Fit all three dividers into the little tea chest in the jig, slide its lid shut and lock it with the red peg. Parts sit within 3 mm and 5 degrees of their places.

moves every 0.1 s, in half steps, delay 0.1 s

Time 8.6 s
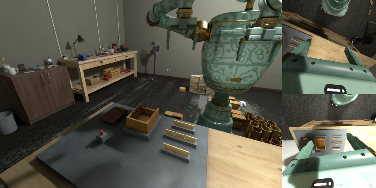C524 R552515412500600501596500471110e524472478 L625525388500600501596501471110e696464369

hold
B502497506
B506490520
R498500499 L498500499 B512481539
B517474553
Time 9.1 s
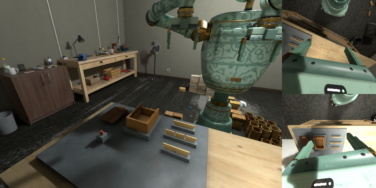C524 R551514408500600500597500474110e522472475 L626525386499600501597501474110e696464370

B520471559
B519472554
B514479542
B507488524
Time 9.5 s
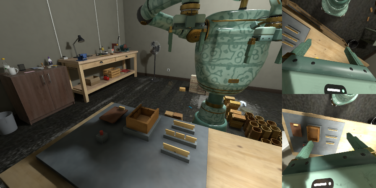C524 R548515386500600501599500490110e510472448 L625526376499600501599501490110e698464372

hold
hold
R502498504
hold
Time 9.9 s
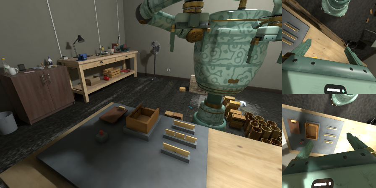C524 R549515383500600501600500492110e508472441 L626525376499600501600501492110e699464373

hold
hold
hold
R499528486500484500460
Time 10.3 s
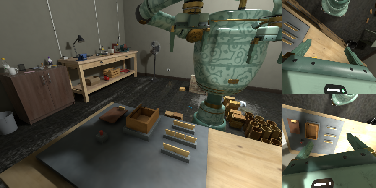C524 R549515383500600501600500492110e508472441 L626525375499600501600501492110e699464373

R495562468500470500460
R493586455500458500460
R491594451499452502464
R492596450497450500500
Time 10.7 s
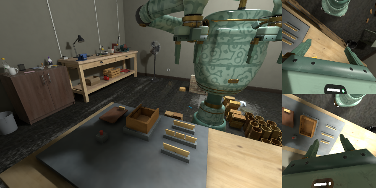C524 R548528376500600501599500515053e508475437 L626525375499600501600501492110e699464373

R492598450497450500500
R492598450498450499500
R492598450500450500500
R493598448497450500500e518524450
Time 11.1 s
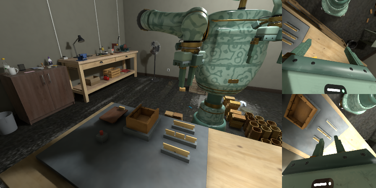C524 R546548366500600501587499549034e509481429 L626525375499600501600501492110e699464373

R493596448497450500500e520530450 Le500500500
R492594450497450500500e523536449
R491594454497452500500
R493586461497458500500
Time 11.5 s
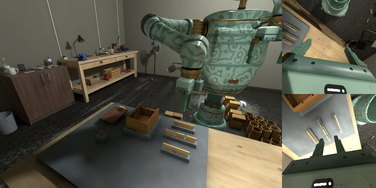C524 R544568356500600501564499577034e514487418 L626525375499600501600501492110e699464373

R496576471497468500500
R497570482497482500500
R498566490
R499544494
